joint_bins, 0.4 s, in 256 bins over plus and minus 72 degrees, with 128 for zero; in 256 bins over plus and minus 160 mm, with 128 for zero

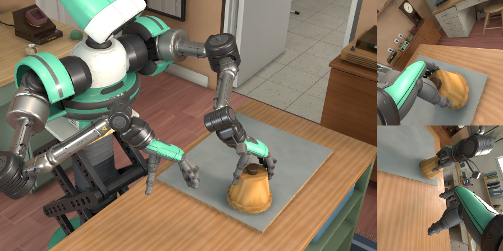R joints 68 50 -36 112 72 -83 -20, 519 -177 1039, 30 -16 -94, 49 87 1, 93, tips 15 -8 124, 21 98 127, 4 102 125, -12 102 122, -27 100 104. L joints 112 9 -104 67 74 -101 116, 593 65 971, 0 -1 -100, -48 -88 1, 83, tips 16 4 125, 21 -94 126, 4 -95 125, -12 -89 122, -28 -91 108. Torso joints 209. Base. Camera 1216 -887 1877, -56 62 -55, 73 69 3

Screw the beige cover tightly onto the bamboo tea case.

128 128 128 128 128 128 128 250 128 128 128 128 128 128 128 128 128 128 128 128 128 128 128 132 154 127 161 118 169 76 183 128 128 128 128 128 128 128 128 128 128 128 128 128 128 128 129 128 128 128
